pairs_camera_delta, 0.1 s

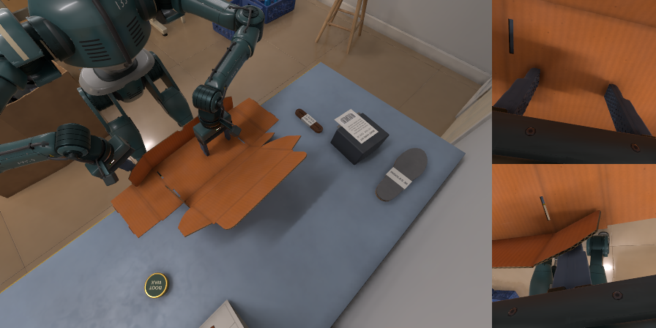R -336 12 731, 21 30 93, -69 72 -8, 0. L -96 -66 813, 2 49 87, -73 60 -32, 81. Base. Camera 1476, -1 -48 -88

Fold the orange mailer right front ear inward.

R: position x=+35 y=+4 z=-8 rotation rx=-0.2 ry=+0.0 rz=+0.1 | L: position x=+0 y=+3 z=+13 rotation rx=+1.0 ry=+0.8 rz=+0.7 grip=+1
